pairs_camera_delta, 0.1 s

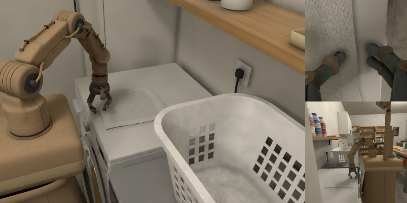R -213 29 1168, -10 85 52, -93 11 -35, 23, tips 0 -19 122, 10 19 123, -10 19 123. Camera 679, 3 -84 -54

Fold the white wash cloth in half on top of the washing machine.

position x=-1 y=+2 z=+1 rotation rx=-0.1 ry=+0.0 rz=+0.1 grip=+1 thumb thumb_x=+0 thumb_y=-1 thumb_z=+0 index index_x=+0 index_y=+0 index_z=+0 middle middle_x=+0 middle_y=+0 middle_z=+0
